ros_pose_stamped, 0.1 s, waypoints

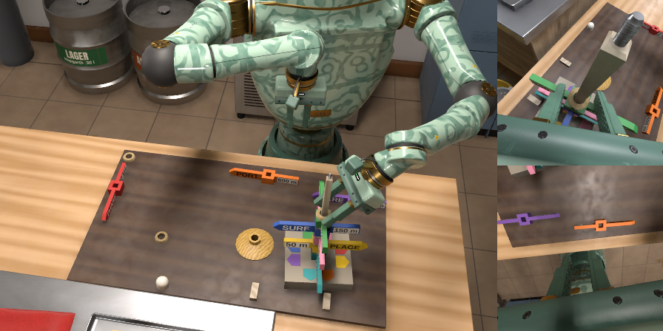R 336 -100 1008, -1 0 -100, -14 -99 0, 24. L 585 -80 985, 9 -70 -71, -99 -13 0, 44. Base. Camera 1270 -294 1890, -67 6 -74, 9 100 -1
right_pose: {position: {x: 0.3358, y: -0.1001, z: 1.0077}, orientation: {x: 0.997, y: -0.071, z: -0.006, w: 0.002}}
right_gripper: {position: 0.0238}
left_pose: {position: {x: 0.5852, y: -0.0795, z: 0.9848}, orientation: {x: 0.695, y: -0.610, z: 0.286, w: 0.252}}
left_gripper: {position: 0.0438}
base: {forward: 0.0000, left: 0.0000, turn_left: 0.000}

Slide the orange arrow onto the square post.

right_pose: {position: {x: 0.3355, y: -0.1359, z: 1.0229}, orientation: {x: 0.997, y: -0.071, z: -0.004, w: -0.002}}
left_pose: {position: {x: 0.5761, y: -0.0421, z: 0.9993}, orientation: {x: 0.692, y: -0.613, z: 0.286, w: 0.252}}
base: {forward: -0.0002, left: -0.0002, turn_left: 0.000}
